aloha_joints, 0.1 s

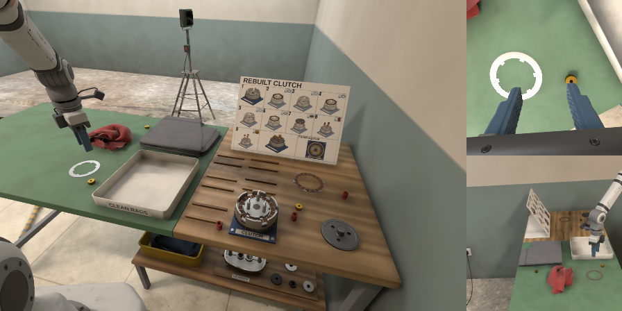R joints -19 40 93 0 47 65, 612 185 945, 1 0 -100, -72 -69 0, 50. Torso joints 535. Base. Camera -28 -242 1333, 82 -7 -57, -7 -100 3
[-0.326, 0.695, 1.627, -0.007, 0.814, 1.141, 0.45, 0.535, 0.000, 0.000, 0.000]

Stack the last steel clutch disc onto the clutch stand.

[-0.376, 0.796, 1.521, -0.007, 0.819, 1.148, 0.45, 0.535, 0.000, 0.000, 0.000]
